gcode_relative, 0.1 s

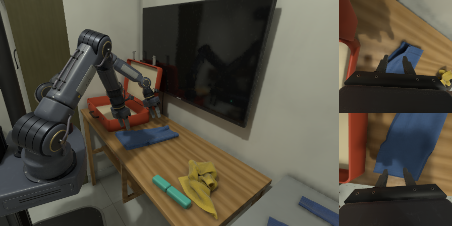R 401 136 88, 23 5 -97, 40 -91 5, 42. L 623 197 92, 27 -27 -93, 39 -85 36, 40. Base. Camera 157 -807 581, 45 80 -39, 88 -47 6

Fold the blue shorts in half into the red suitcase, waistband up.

T1 G91 G1 X6.0 Y-11.2 Z0.9 A0.5 B0.0 C3.6 S43.0
T2 G91 G1 X-4.8 Y0.8 Z1.4 A0.6 B2.1 C3.1 S40.3
